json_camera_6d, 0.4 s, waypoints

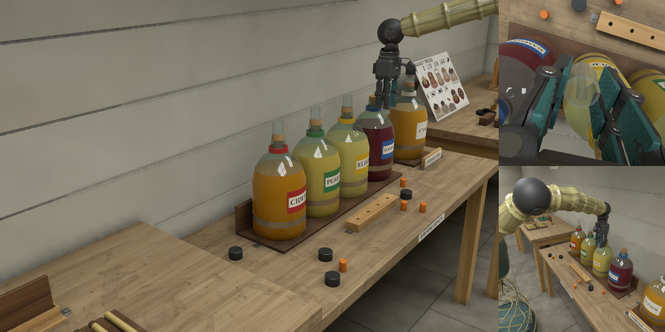R 463 -217 1700, 2 93 36, -67 28 -69, 30. Base. Camera 770, -3 -93 -36
{"arm": {"position": [0.463, -0.217, 1.700], "rotation": [0.744, 0.223, -0.629, -0.667, 0.279, -0.691], "gripper": 0.030}, "base": [0.000, 0.000, 0.000]}

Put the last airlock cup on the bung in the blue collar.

{"arm": {"position": [0.461, -0.339, 1.799], "rotation": [0.744, 0.224, -0.629, -0.668, 0.284, -0.688], "gripper": 0.027}, "base": [0.000, 0.000, 0.000]}
